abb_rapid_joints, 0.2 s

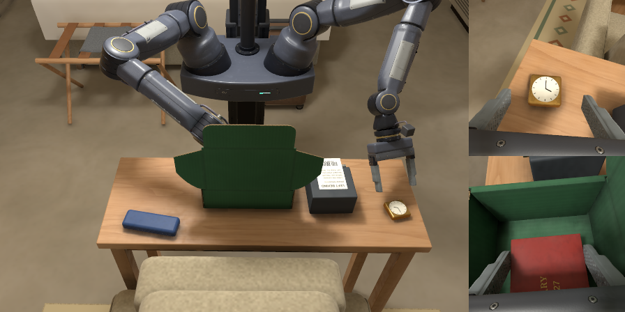R joints 21 73 51 84 133 -43 -53, 533 38 53, -1 62 -79, 100 1 0, 90. L joints 52 45 36 105 44 -28 98, 574 405 71, 69 17 -71, 25 -97 0, 89. Torso joints 529. Base. Camera 1316 -9 958, -69 -2 -72, -2 100 -1
T_ROB_R: MoveAbsJ [20.8,73.4,51.0,83.6,132.7,-43.1,-53.2], vmax, fine, tool0;
T_ROB_R: g_MoveTo 89.8;
T_ROB_L: MoveAbsJ [52.3,45.3,36.5,104.7,43.9,-28.0,97.8], vmax, fine, tool0;
T_ROB_L: g_MoveTo 89.0;
Set_torso [528.6];
Set_base [0.0,0.0,0.0];

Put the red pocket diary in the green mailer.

T_ROB_R: MoveAbsJ [21.2,76.0,49.3,83.1,131.4,-40.9,-54.0], vmax, fine, tool0;
T_ROB_R: g_MoveTo 80.0;
Set_base [0.0,-0.1,0.0];
